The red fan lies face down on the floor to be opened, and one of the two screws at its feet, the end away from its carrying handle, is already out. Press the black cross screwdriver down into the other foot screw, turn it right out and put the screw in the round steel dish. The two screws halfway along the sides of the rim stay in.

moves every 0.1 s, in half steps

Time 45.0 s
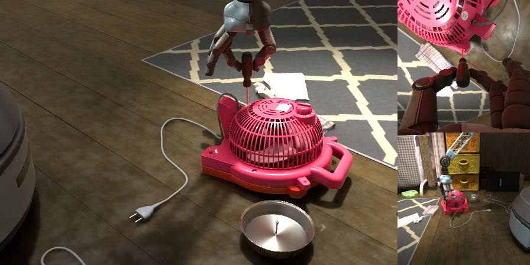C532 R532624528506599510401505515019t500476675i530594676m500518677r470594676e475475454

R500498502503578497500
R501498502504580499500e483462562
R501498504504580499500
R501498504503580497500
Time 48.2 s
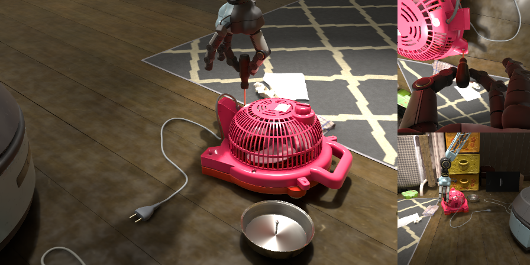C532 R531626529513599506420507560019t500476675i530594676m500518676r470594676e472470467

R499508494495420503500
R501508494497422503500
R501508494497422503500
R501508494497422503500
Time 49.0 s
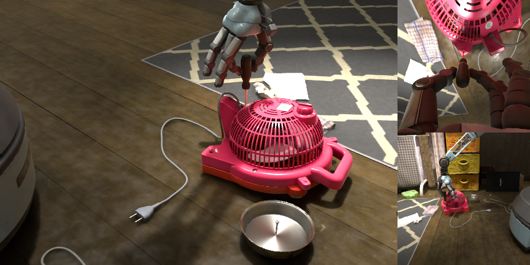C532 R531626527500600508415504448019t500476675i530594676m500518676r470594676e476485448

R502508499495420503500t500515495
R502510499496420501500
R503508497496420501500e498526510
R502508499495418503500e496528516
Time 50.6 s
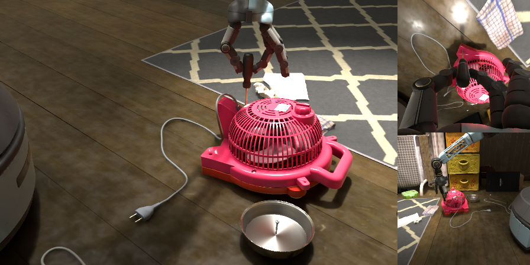C532 R533625528503599486600496495019t500476675i530594676m500518676r470594676e474498457

R497508503493396502500
R495510505495396503500
R495508503495398503500
R494508501495400503500
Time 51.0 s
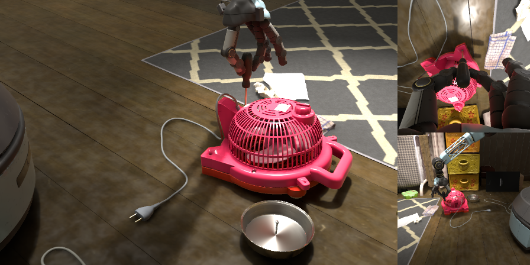C532 R533625530511598487578499563019t500476675i530594676m500518676r470594676e475495455

R494508501495402503500
R494508499495418503500
R496508499498454501500
R500508498500484500500
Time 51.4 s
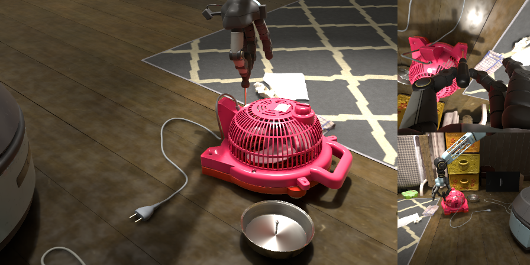C532 R532625530515598491541502591019t500476675i530594676m500518676r470594676e475493451

hold
R498508500
R498504500500512500500
R498494500502542499500
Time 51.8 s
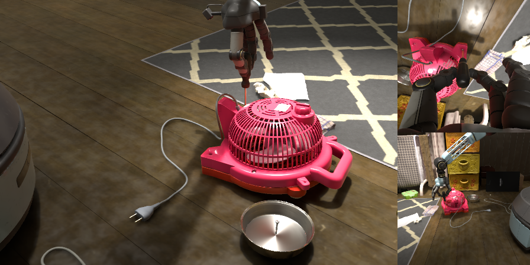C532 R532625530515598491544502590019t500476675i530594676m500518676r470594676e475493451

R502488500504572499500
R504486499505588497500e498496526
R504492499505596497500e496494532
R504496499505598497500e495496530
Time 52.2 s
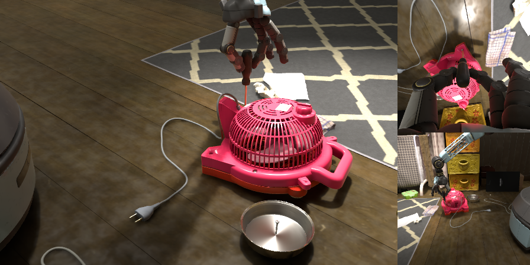C532 R533623529510599486587498550019t500476675i530594676m500518677r470594676e475492455

R505498495505600497500
R503496495505600497500
R501498496505598497500
R501500496505596497500
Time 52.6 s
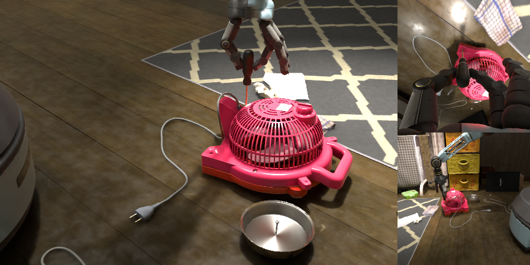C532 R533623528500599486595496471019t500476675i530594676m500518677r470594676e474494458

R501500496505596497500
R501500494505596497500
R499498494505594497500
R499498494505592497500
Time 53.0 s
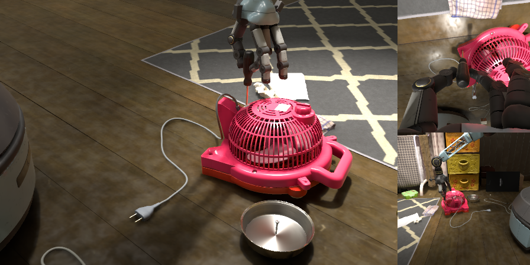C532 R533623527494599491554496416019t500476675i530594676m500518677r470594676e474494456

R499498496505590497500
R497500497505590497500e503482480
R497500497505588497500
R497500497505586497500
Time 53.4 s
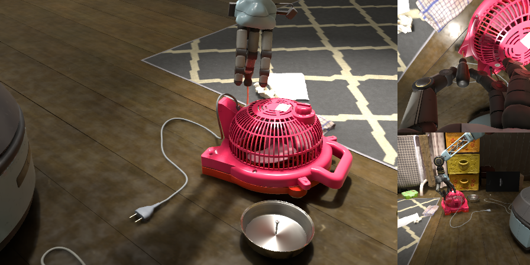C532 R533623527493600499492499400019t500476675i530594676m500518677r470594676e475492452

R497498497504584499500
R496498499504584499500
R496498501505584497500t500515494m500479491e502466492
R498498500505582497500
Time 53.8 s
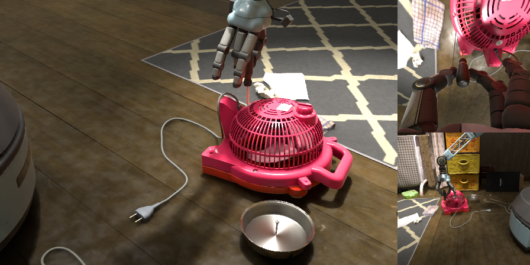C532 R532623527497600506436502424019t500476675i530594676m500518677r470594676e476486450

R498498501504580499500
R498500501504578499500
R497500503505578497500
R498500501503578497500e493456527
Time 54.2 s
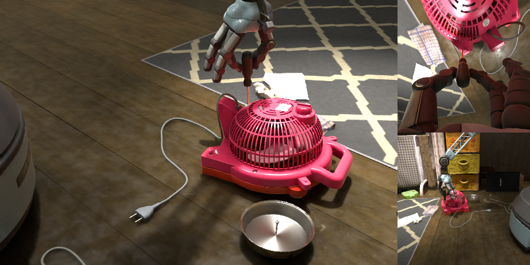C532 R532623527503599510404505471019t500476675i530594676m500518677r470594676e476479451

R497498503502580499500
R499498504504580499500
R500498502504580499500
R501496504503580497500
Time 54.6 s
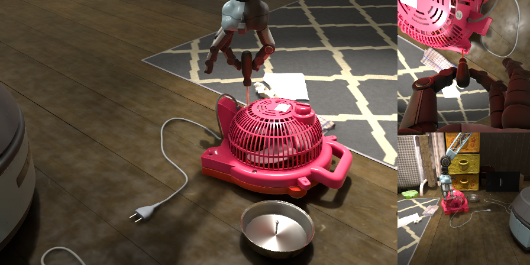C532 R532623528509599509405506529019t500476675i530594676m500518677r470594676e474471459

R499498506503580497500e481464571
R501498504503582497500
R501498502504584499500
R503500505504584499500
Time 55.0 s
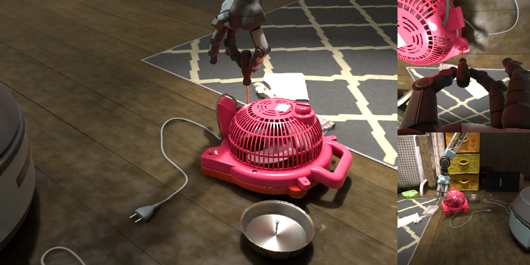C532 R532623529515599504438506579019t500476675i530594676m500518677r470594676e469465472

R503500505502586499500
R503498505503590497500
R503496503503594497500e467496578
R505498503505598497500
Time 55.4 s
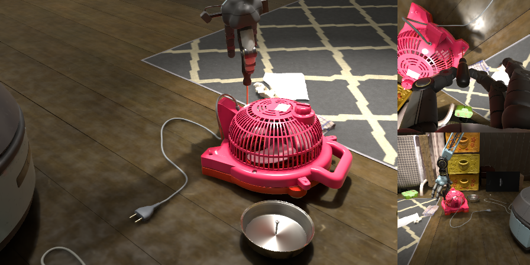C532 R533623529517599496501504600019t500476675i530594676m500518677r470594676e464464487

R505498503505588497500
R502500499500552498500
R500500500
R500500500500502500500
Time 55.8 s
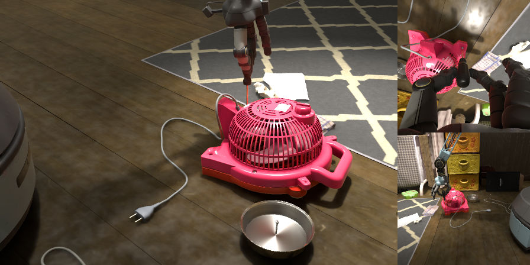C532 R533623529516598492533503594019t500476675i530594676m500518677r470594676e460465494

R500498500
hold
R498500501
R492502500
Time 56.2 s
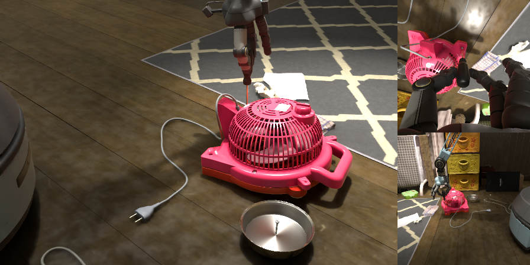C532 R533623529516598492533502594019t500476675i530594676m500518677r470594676e460465494

R487504501e501496496
R489502502
R496502499
R500502502
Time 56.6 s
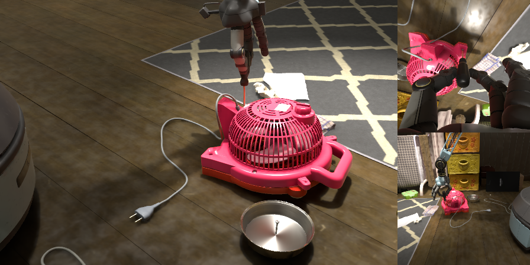C532 R531624529516598492533502594019t500476675i530594676m500518677r470594676e461465494

R500506500e506508493
R500512500
R500516498500488500500
R499510498498450501500
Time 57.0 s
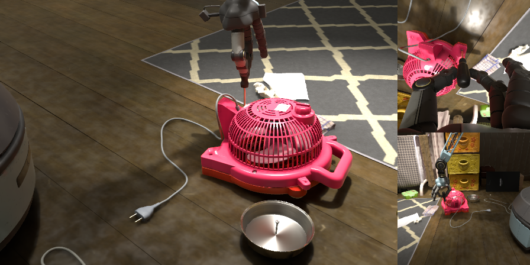C532 R532626530516598493526502597019t500476675i530594676m500518677r470594676e461466493

R495508495495416503500
R493508494495402503500
R495508495495402503500
R495508495495406503500
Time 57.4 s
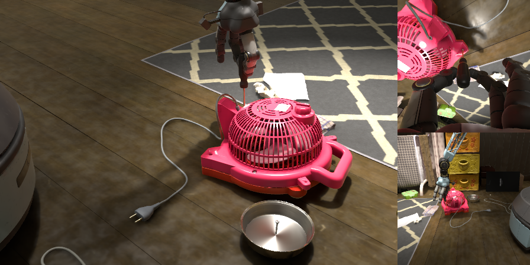C532 R531626529517599501459506591019t500476675i530594676m500518676r470594676e467466481

R498508493495412503500
R498508493497414503500
R498506493497422503500e520522443
R499506494498428501500
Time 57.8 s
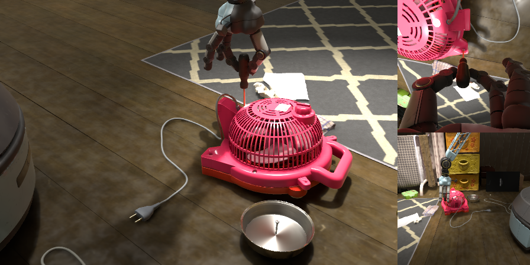C532 R530625529512599507416507553019t500476675i530594676m500518676r470594676e472469467

R499508498498432501500
R500508492495432503500
R499508494495426503500
R501508494497422503500
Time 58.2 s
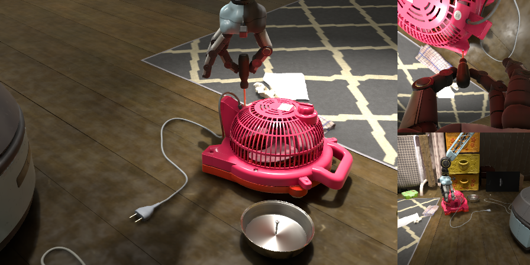C532 R530625528507599509400506505019t500476675i530594676m500518676r470594676e474474457

R501508494498420501500e509540463
R503508495498420501500
R503508497496420501500
R503508495495420503500
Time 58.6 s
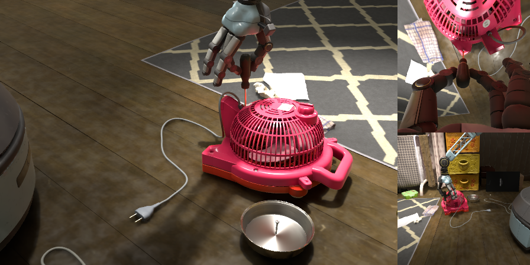C532 R531625527500600508413504450019t500476675i530594676m500518676r470594676e476482450

R500508498495420503500
R503508497496418501500
R502508499498416501500
R505508497495414503500
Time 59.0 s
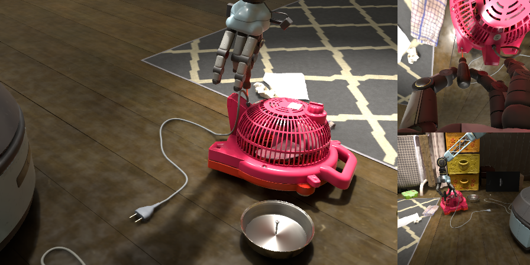C532 R531626527495600504455501411019t500476674i530597675m500519677r470594676e476489449

R504506499495414503500t500515495m500477490
R503504503497412503500
R505500503497412503500e495516521
R505500503496410501500
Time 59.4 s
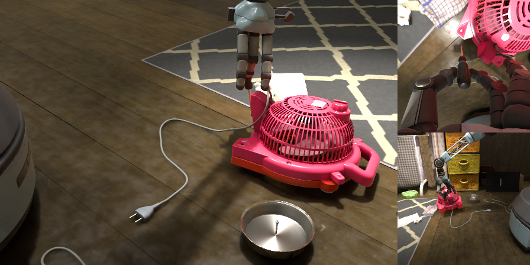C532 R532626527492600496517497401019t500476675i530595676m500519677r470594676e475495453

R503500503496410501500
R503500503495410503500
R503500505495408503500
R501498506497406503500
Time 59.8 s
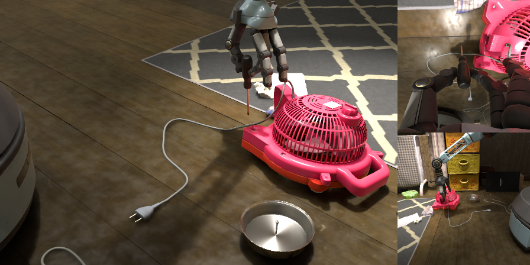C532 R533626527496599489574495433019t500476675i530594676m500519677r470594676e474497457

R501500504497404503500
R501500504495402503500
R499502506495400503500
R497500505495400503500
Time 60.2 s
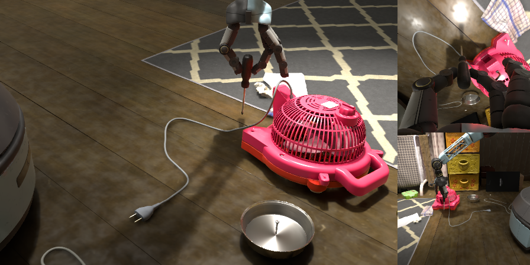C532 R533626528504599485600496498019t500476675i530594676m500519677r470594676e474496457

R497500503495400503500
R497498503495400503500
R498498501495402503500
R496498501495404503500
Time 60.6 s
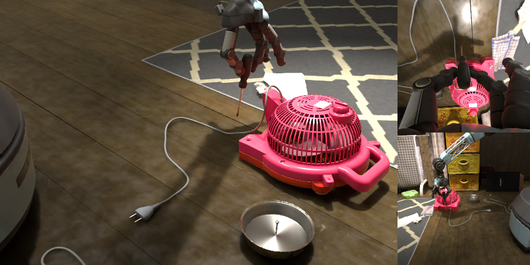C532 R532626529511599487581499558019t500476675i530594676m500519677r470594676e475494455

R494500501495406503500
R496500501495424503500
R498500500498460501500
hold
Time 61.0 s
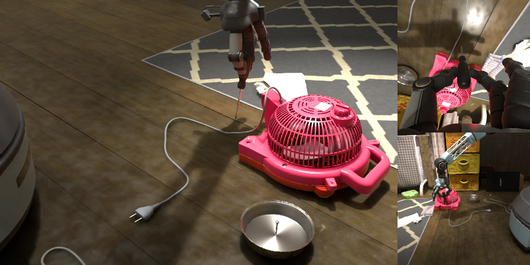C532 R531626529515598491541502591019t500476675i530594676m500519677r470594676e475493451

hold
hold
R500500500500500500500
hold
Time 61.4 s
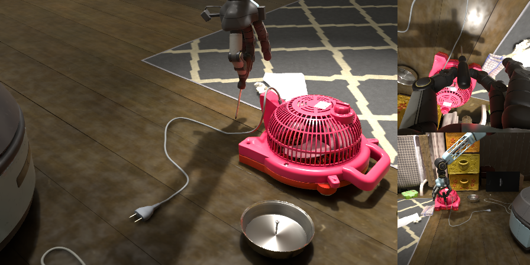C532 R531626529515598491541502591019t500476675i530594676m500519677r470594676e475493451

hold
R500498500
hold
R500498500500504500500
